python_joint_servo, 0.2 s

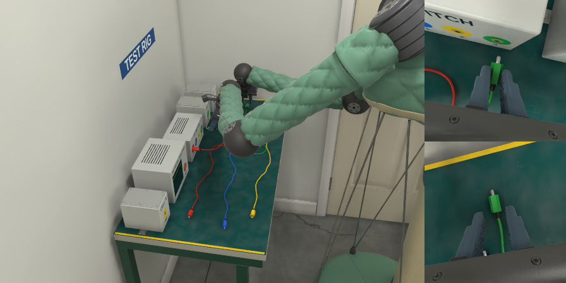R joints 13 7 -3 87 -16 -94 76, 756 -366 832, 10 -40 -91, -97 -25 0, 28. L joints 46 13 -77 78 23 -78 82, 799 -77 842, 40 11 -91, 25 -97 -1, 14. Torso joints 944. Base. Camera 23 1317 1878, 40 -72 -57, -89 -46 -5
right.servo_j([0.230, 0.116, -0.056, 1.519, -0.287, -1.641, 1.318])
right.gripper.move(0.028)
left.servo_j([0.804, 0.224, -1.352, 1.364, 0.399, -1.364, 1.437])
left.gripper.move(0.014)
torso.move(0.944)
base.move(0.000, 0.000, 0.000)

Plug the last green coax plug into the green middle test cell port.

right.servo_j([0.232, 0.117, -0.054, 1.504, -0.286, -1.627, 1.319])
left.servo_j([0.803, 0.230, -1.347, 1.360, 0.403, -1.350, 1.431])
left.gripper.move(0.000)
